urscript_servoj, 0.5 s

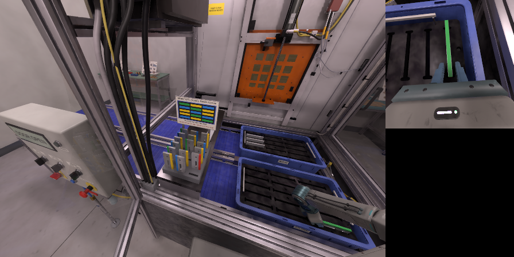R joints -110 -71 -131 109 -116 73 -40, 448 -385 830, -4 -64 -77, -100 6 0, 27. Torso joints 587. Base. Head 16 35. Camera 8 174 1615, 78 23 -58, 28 -96 0
servoj([-1.9245, -1.2315, -2.2860, 1.9109, -2.0211, 1.2791, -0.6923])
rq_move(192)
set_torso([0.587])
set_base([0.000, 0.000, 0.0000])
set_head([0.2804, 0.6193])

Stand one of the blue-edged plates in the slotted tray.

servoj([-1.9024, -1.1394, -2.1912, 1.9812, -1.9024, 1.3313, -0.6315])
set_base([0.000, 0.000, -0.0002])
set_head([0.2792, 0.6192])
